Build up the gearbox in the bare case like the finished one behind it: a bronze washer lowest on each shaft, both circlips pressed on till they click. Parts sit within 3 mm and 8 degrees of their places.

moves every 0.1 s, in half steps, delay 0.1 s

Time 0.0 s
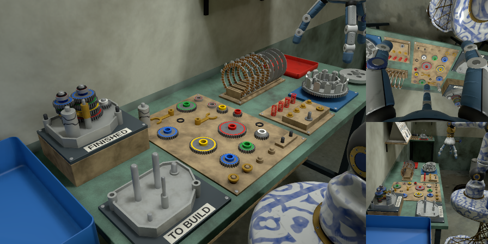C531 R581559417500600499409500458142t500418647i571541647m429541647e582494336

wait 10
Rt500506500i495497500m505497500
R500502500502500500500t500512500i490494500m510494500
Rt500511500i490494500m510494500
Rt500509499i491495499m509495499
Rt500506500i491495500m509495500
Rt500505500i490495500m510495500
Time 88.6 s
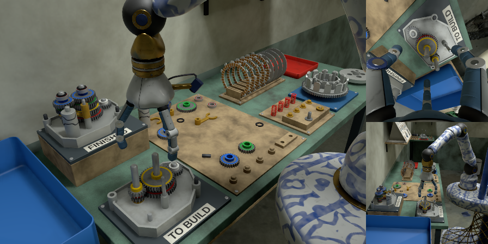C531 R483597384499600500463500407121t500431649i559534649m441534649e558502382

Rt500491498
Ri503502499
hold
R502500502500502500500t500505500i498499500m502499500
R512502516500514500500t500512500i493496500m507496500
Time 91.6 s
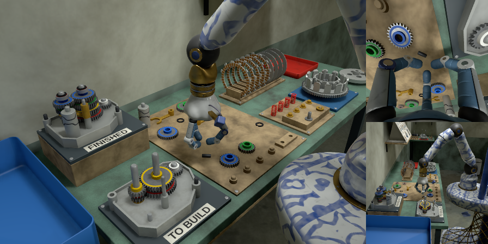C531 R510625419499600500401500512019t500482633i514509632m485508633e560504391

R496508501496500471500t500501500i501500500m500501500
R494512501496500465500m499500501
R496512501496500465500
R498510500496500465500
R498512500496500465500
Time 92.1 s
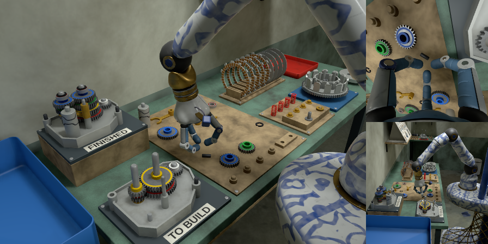C531 R509627419527596497404527511018t500483632i515508632m485508633e548511392

R496512501496500467500
R496512501496500465500
R498514500496500465500
R498514500496500467500
R498508500496500481500
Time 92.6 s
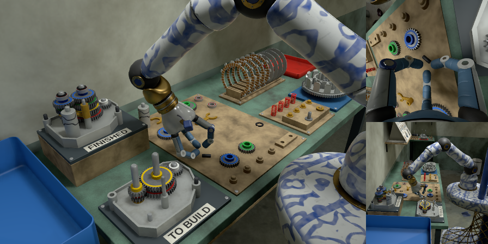C531 R509630419556582494418557510018t500483632i515508632m485508633e533526395

R500502500499500494500
hold
hold
R508508501500496500500
R514514500500494500500
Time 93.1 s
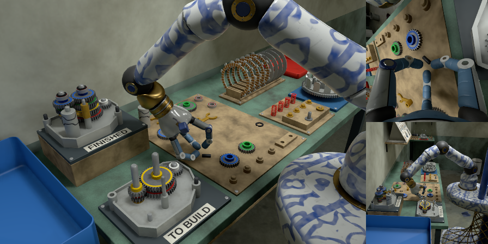C531 R509630419561579493422562509018t500483632i515508632m485508633e529532395

R514514500
R510512499
R508512499
R504508501
R504506501i500501501m500501500
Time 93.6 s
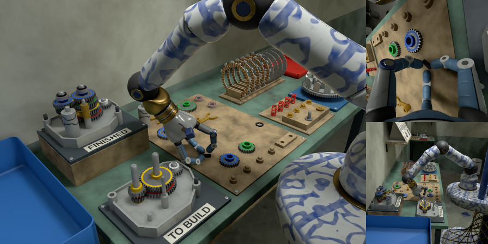C531 R512634419561579495421561507018t500483632i515508632m485508632e529531395

hold
hold
R504504501
R504502501m499502501
Ri499502501
Ri499502501m499502501
Ri499502501
R502502500
Ri499502501m499502501
R502502500
Ri499502501
Rm499502501
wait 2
R502502500i500502500
Rm499501501
hold
Ri500502500
hold
Rt500505500i496498500m504497500
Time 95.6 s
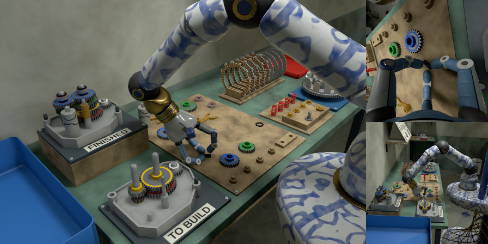C531 R513634419561579494421561507018t500483632i514509633m485509633e529531395

Ri496497500
Rt500505500i496497500m505497500
Rt500504500i495497500m505497500
Rt500504500i499500500m501500500
Rt500504500
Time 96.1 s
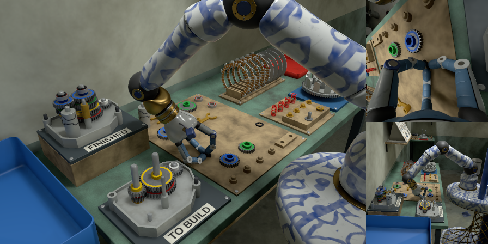C531 R513634419561579494421561507008t500489632i511505634m489505634e529531395

Rt500504500
Rt500505500
Rt500500499i497499498m504499498
Rt500501498i494497496m507497496
R500500500i493497495m507496495
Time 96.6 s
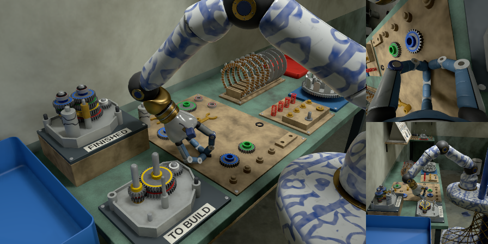C531 R513634419561579494422562507005t500494632i511505633m489506634e529531395

R500498500t500502498m507497495
R500496500t500501499
R500494500
hold
R500494500
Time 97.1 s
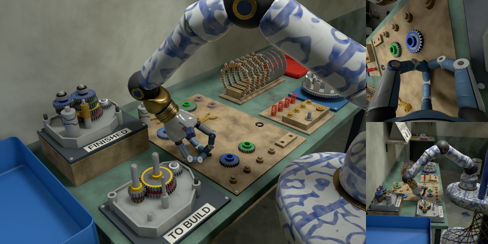C531 R513633419561579494422562507004t500494630i511504633m489505633e529531395

R500494500m508497495
R500492500
R500492500
R500492500i492499496
R502490500
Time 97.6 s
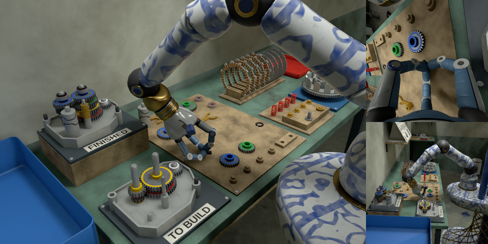C531 R513631419561579495422562507004t500494630i511504633m489505633e530530395

R502488500t500500501
R500486500
R500488500m508498495
Rt500501500
Ri492500496
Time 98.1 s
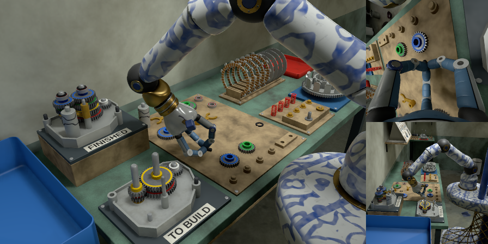C531 R513628419561579495422562507004t500494631i511504633m489505633e531528394

hold
hold
Ri493500496m507498495
Rt500499500m506498496
Ri494501497
hold
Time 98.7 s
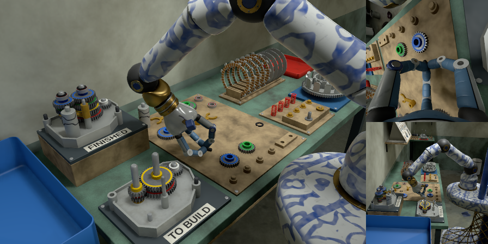C531 R513628419561579495422562507004t500494631i511504633m489505633e531528395

Ri495500497m505499497
hold
hold
hold
Ri496499498
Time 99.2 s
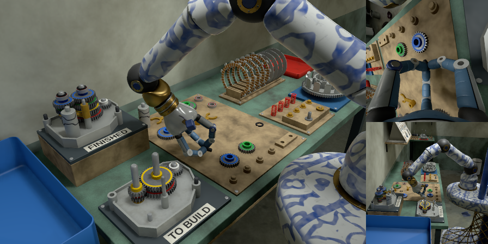C531 R513628419561579495422562507005t500493631i511505633m489504633e531528394

R500500500499498504500
R502498502496490514500
R504498502491484523500
R502498502491482527500
R501498504491482527500
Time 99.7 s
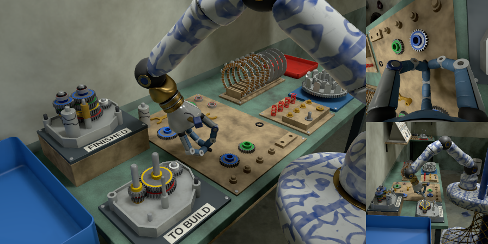C531 R513629420552585496414552498005t500493631i511504633m489504633e535524395

R501498504491482527500
R503498504491482527500
R503498504491482527500
R501498504491482527500
R501498504491482527500
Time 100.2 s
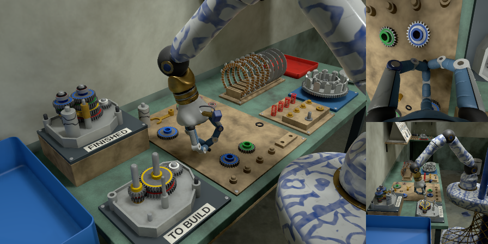C531 R513629420529595494406527478005t500493631i511504633m489505633e546514397

R503500504491482527500
R503500504491482527500m504499498
R503500504491482527500
R503500504491482527500
R503500504491482527500
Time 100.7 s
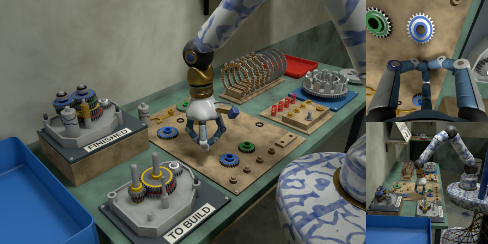C531 R513629421506599488408500460005t500493631i511504633m489504633e557509401

R503500504491482527500
R503500504491482527500
R503502504491482527500
R503502504489482527500
R503502504489480527500
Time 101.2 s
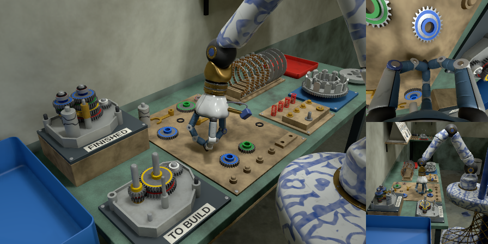C531 R513629422483596478420474446005t500493631i511504633m489504633e568507408

R503500506493484525500
R501500504496492516500
R500500500
hold
hold
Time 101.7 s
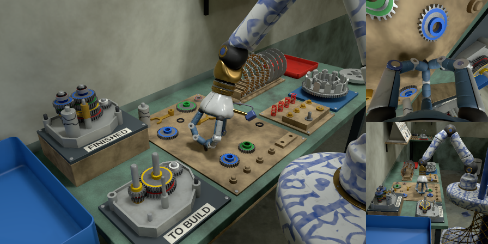C531 R512629423472592471430460441005t500493631i511504633m489504633e576509416

R502502502491500505500
R503506504485500510500
R503506506482500512500
R503506504484500512500
R502508502491500507500
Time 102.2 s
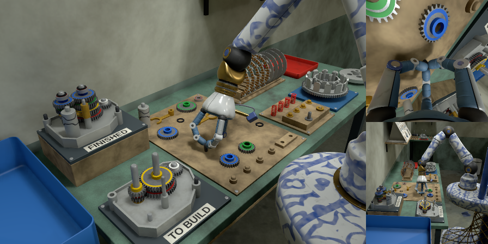C531 R513630423466586461433449446005t500493631i511504633m489504633e580513422

R500508502
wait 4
R500500500
hold
R500502500
hold
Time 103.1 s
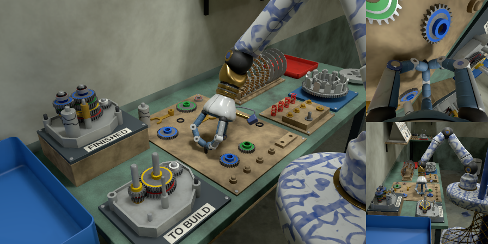C531 R513632423464584459434447447005t500493631i511504633m489504633e581516426

hold
hold
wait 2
R502502500
hold
hold
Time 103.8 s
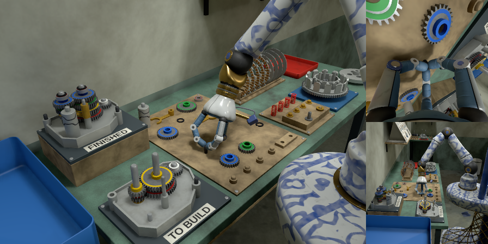C531 R513632423464584459434447447005t500493631i511504633m489504633e581516426

hold
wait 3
R500500500498500500500t500499500i497500498m503500498
Rt500495501i500502499m500502499
Rt500490501i504504499m496504499
Rt500490501i505505500m495505500
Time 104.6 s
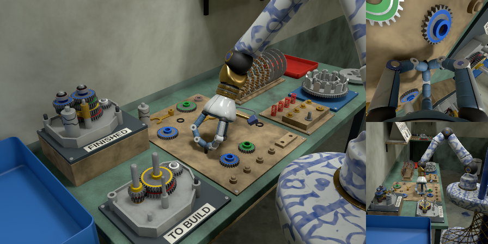C531 R513632424465584459434446448006t500491632i511505633m489505633e581516426

Ri505504500m495504500
Rt500495501
R500496500t500495501i501501500
R500490500m500499500
R498484498511498491500t500497501m500499500
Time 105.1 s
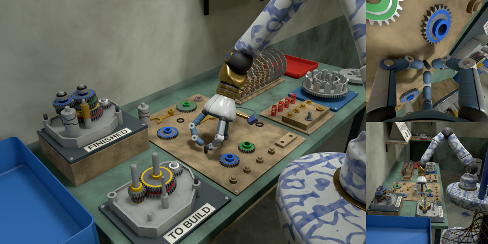C531 R513631423465584459434446448021t500482632i517509632m484510632e581516426

R497478496523498481500t500501500
R495476493527498475500
R495476495529498476500
R495478495529498476500
R495478493530500474500
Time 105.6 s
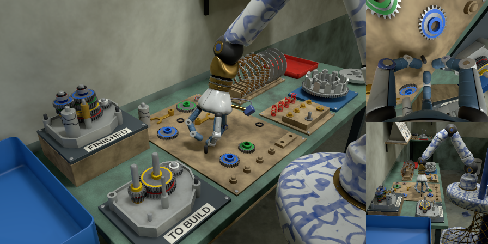C531 R513627423480595476428469438022t500481632i516510632m483509632e573507411

R497478496528500473500
R497478496527498477500
R496486499518498486500
R498496500
hold
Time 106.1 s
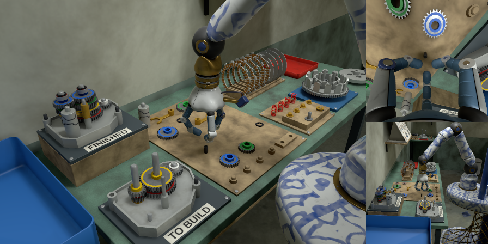C531 R512621423499600499425499433022t500481632i516510632m483509632e566503397

hold
Rt500500501
Rt500493506i506503506m494504506
Rt500475514i523513515m477514515
Rt500455515i539523516m461523516
Rt500451509i546527508m454527508
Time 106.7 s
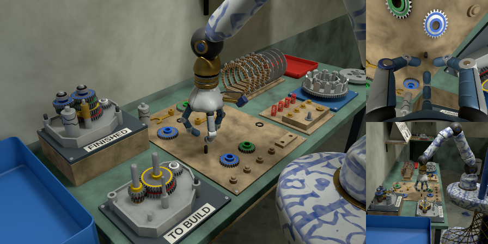C531 R512622423500600500425499433038t500473639i523513639m477513639e565503397

Rt500461500i535520500m465520500
hold
hold
Rt500497499m498501499
hold
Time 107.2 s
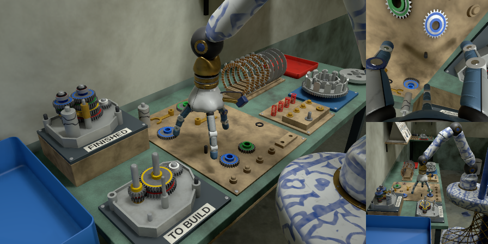C531 R512622423500600499425499433142t500419647i570541647m429541647e565503397

hold
R502500502t500506500i498499500m502499500
R504500502t500512501i493496500m507496500
R504500502t500512500i490494500m510494500
Rt500510499i491495499m509495499
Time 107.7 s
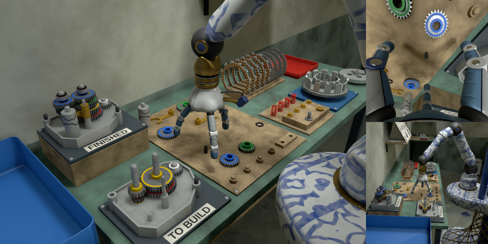C531 R512622423500600499426499433140t500424647i568539647m432539647e566503397

Rt500506499i492495499m509495499
Rt500505500i491495500m510495500
Rt500504500i490494500m511494500
Rt500505500i490494500m511494500
Rt500507500i490495500m510494500
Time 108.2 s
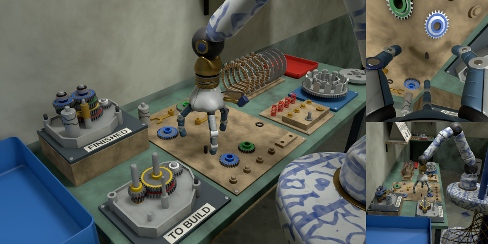C531 R513622423500600499425499433108t500436647i553531647m448531647e566503397

Rt500508500i490494500m510494500
Rt500508500i490494500m510494500
Rt500508500i490494500m510494500
Rt500508500i490494500m510494500
Rt500508500i489494500m510494500
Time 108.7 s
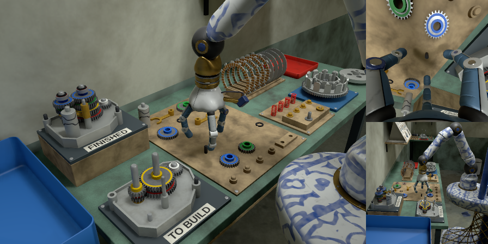C531 R513622423500600499425499433078t500447646i539522647m463522647e566503397

Rt500511500i489494500m510494500
Rt500512500i489494500m510494500
Rt500512500i489494500m510494500
Rt500512500i490494500m510494500
Rt500512500i495497500m505497500
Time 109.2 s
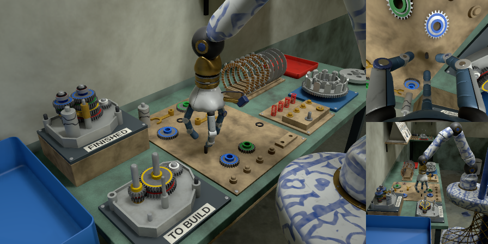C531 R513622423500600499425499433044t500463647i523513647m477513647e566503397

Rt500512500i496498500m504498500
Rt500506500i498499499m502499499
Rt500502499i494496498m506496498
Rt500502500i499499500m501499500
Rt500501500i499499500m501500500
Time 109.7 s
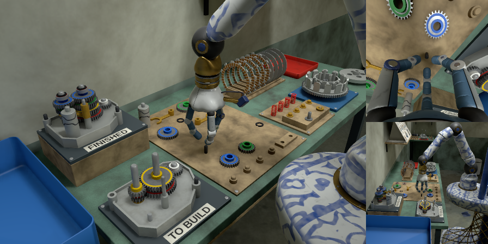C531 R513622423500600499425499433024t500477646i516509646m484509646e566503397

Rt500503499i498499499m502499499
Rt500502500i501501500m499501500
Rt500501500i499500500m501499500
Rt500502500i498499499m502499499
hold
Rt500499500i501500500m499501500
Rt500501501i503502502m497502502
hold
Ri502501501m498501501
hold
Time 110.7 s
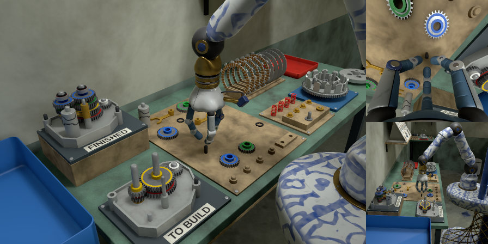C531 R513622423500600499425499433020t500481647i515509647m485509647e566503397

hold
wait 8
R500512500
R500526500
R500530500
R502526500t500503500i497498500m502498500
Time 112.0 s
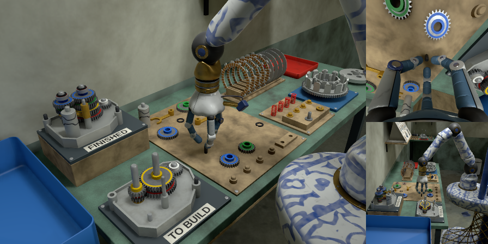C531 R513625423500600499425499433021t500482647i516509647m484509647e564504398

R502520500t500506500i495497500m504497500
R500514500
R500508500t500506500i495497500m505498500
Rt500506500i495497500m505498500
Rt500506500i495497500m505498500
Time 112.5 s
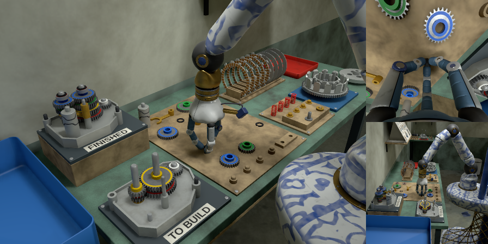C531 R513630423500600499426499433009t500488647i511506647m489507647e562506400

Rt500503498i496498497m503498498
Rt500507496i490494493m510494494
Rt500511492i484491488m516491489
Rt500512493i483491489m517490489
hold
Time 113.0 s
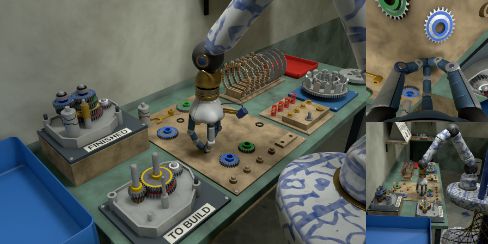C531 R513630423500600499425499433004t500491646i509505646m490506646e562506400

R500496500t500513493i481490488m518489488
R498482498t500515492i479489486m520488486
R495464493t500515491m521488485
R478448479
R458440462500498500500
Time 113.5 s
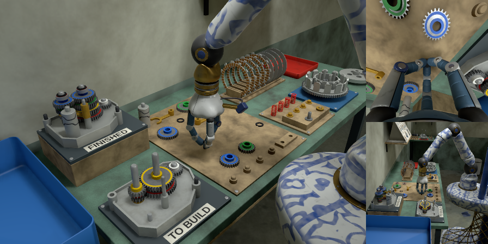C531 R512624422499600500425499433004t500491646i509504646m490505646e564504398

R442440448500496500500
R433442441500496500500
R429446437498496500500
R428452434498494500500
R426458432500494500500
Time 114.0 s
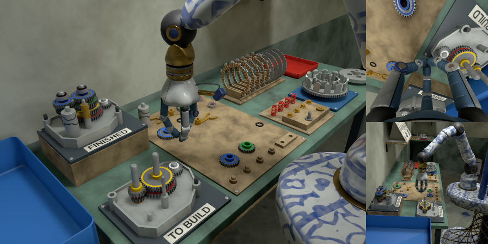C531 R495608407500600499428499431004t500491646i509504646m490506646e563502391

R424462430500496500500i479490486
R422470430500496500500
R420478429500494502500
R420490429498494502500
R424504430498496502500
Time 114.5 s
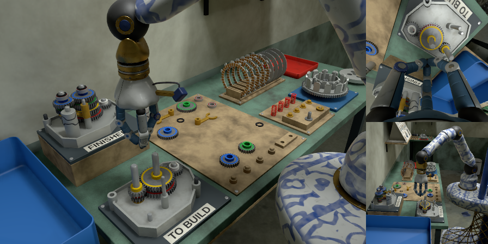C531 R473600387500600500432500427004t500491646i509504646m490506646e551507386

R433528439500496502500
R448548453500496502500i478491486
R467560472500496502500
R485558488
R497536496
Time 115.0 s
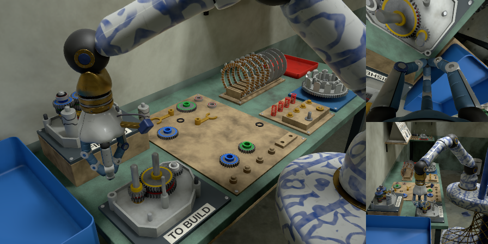C531 R459611374500600500434500425004t500492646i508505646m490506646e536519383

hold
hold
hold
hold
hold
R502510500
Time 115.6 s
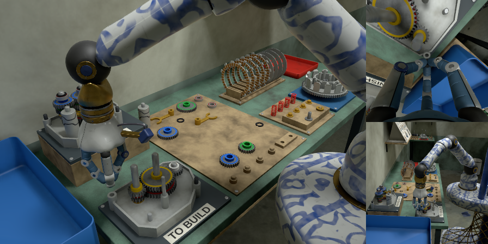C531 R459614374499600499434499425004t500492646i508505646m490506646e534520383

R502520502
R500524502t500514492m522488484
R500522500
R500516500
R500510500
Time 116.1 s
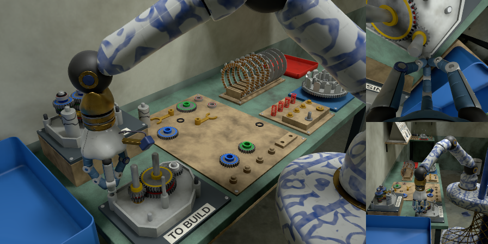C531 R459618374500600499434499425004t500492646i508505646m490506646e533522383

R500506500
R500506500
hold
hold
Rt500517490i475489482m525486481
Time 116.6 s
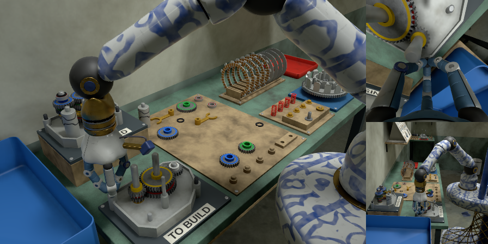C531 R459620374499600499434499425004t500492646i508505646m490506646e532522383

R502504502t500521487i470487477m529484476
R502506500t500521486i470486476m530484474
R500506500m530483474
R500506500
R500506500
R500506500
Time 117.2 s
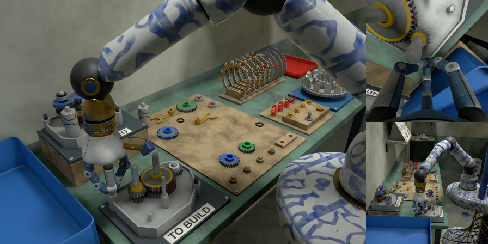C531 R459621374499600499434499425003t500492645i508505646m491506646e532523383

R500506500
R500508500
hold
R500508500500500498500
Ri469487476
hold
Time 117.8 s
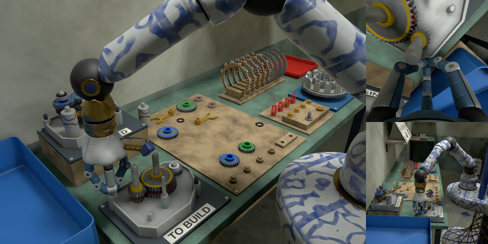C531 R459621374500600500434499425003t500493645i508504646m491506646e532523383

hold
R500504500t500510494i483493489m517491489
R502502500t500499500i499500500m501500500
R500502500502500500500i501500500m499500500
Rt500499500i501501500m499500500
R500498500t500498499i501501499m499501499
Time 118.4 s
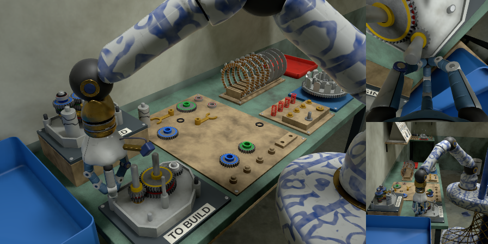C531 R459621374500600501434500425007t500491645i510505647m488507647e532523383

R500490500
R500478500i501501499
R498472498
R498482498t500499501i501501500
R500494500t500497502i501501501m500500501
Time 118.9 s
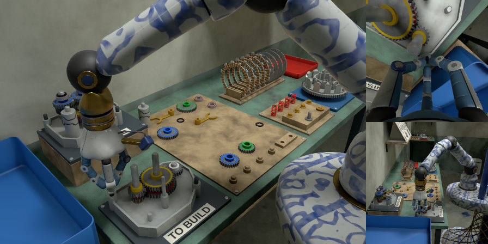C531 R459617374500600501434500425010t500489644i512506645m488507646e533522382

hold
Rt500500501i499500501m501499501
Rt500504500i496498500m504497500
Rt500504500i496498500m504497500
Rt500504501i496498500m505497500
Rt500504501i496498500m505497500
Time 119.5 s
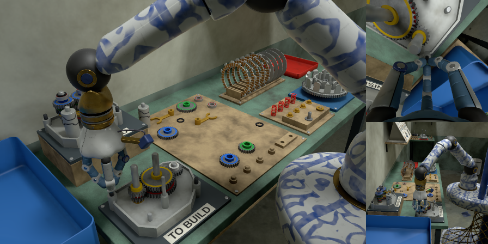C531 R459617374500600501434500425005t500490646i509505647m491505647e533521382

Rt500504500i496498500m505497500
Rt500504500i495497500
R500506500t500505497i495497497m506496496
R500512500t500506497i494496496m507496496
R500516500t500506497m507496496
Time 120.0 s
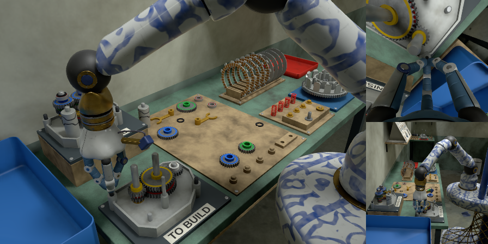C531 R459618374500600501434500425000t500493647i507504647m494504647e533522382

R502518500t500509496i491495495m510495495
R502522500
R502524500
R502522500
hold
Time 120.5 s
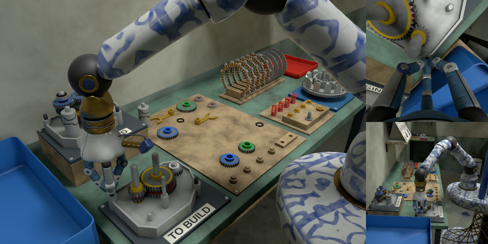C531 R459619374499600501434500425000t500493647i507504647m494504647e532522383

R502512500
R504504501
R502502500
R502504498
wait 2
R503482504t500507497m509494495
R506460513t500502498i497498497m504497497
